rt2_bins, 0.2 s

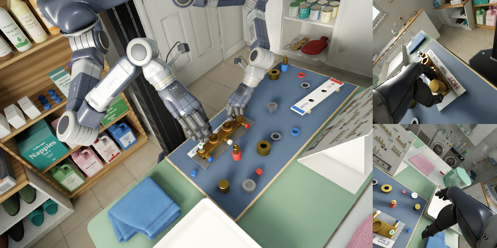R 494 -153 300, 0 0 -100, 100 0 0, 96, tips 15 -12 123, 21 106 124, 4 106 125, -13 107 122, -28 104 102. L 414 108 77, 0 0 -100, 15 99 0, 42, tips 15 -18 124, 23 -76 126, 6 -75 126, -10 -40 66, -22 -39 59. Base. Camera 894 -388 780, -62 33 -71, 64 74 -22

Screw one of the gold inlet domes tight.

0 128 128 128 128 128 128 0 128 128 128 128 128 128 128 128 128 128 128 128 128 128 128 128 128 128 128 128 128 166 128 124 128 128 133 128 128 132 128 128 128 128 129 128 129 128 128 128
